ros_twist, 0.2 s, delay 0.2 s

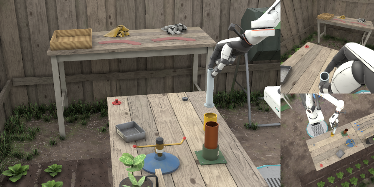R 546 233 306, 51 7 -86, 16 -99 1, 13, tips 22 41 176, 22 87 178, 9 64 89, -14 60 80, -31 60 72. Base. Camera 911 1883 890, -3 -92 -38, -100 4 -3

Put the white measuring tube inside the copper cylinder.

twist: {linear: {x: 0.036, y: 0.223, z: 0.064}, angular: {x: 0.03, y: 0.00, z: 0.38}}
gripper: {position: 0.000}
thumb: {thumb_x: 0.000, thumb_y: 0.000, thumb_z: 0.000}
index: {index_x: 0.000, index_y: 0.000, index_z: 0.000}
middle: {middle_x: 0.000, middle_y: 0.000, middle_z: 0.000}
ring: {ring_x: 0.000, ring_y: 0.000, ring_z: 0.000}
little: {little_x: 0.000, little_y: 0.000, little_z: 0.000}
cmd_vel: {linear: {x: 0.000, y: 0.000}, angular: {z: 0.00}}
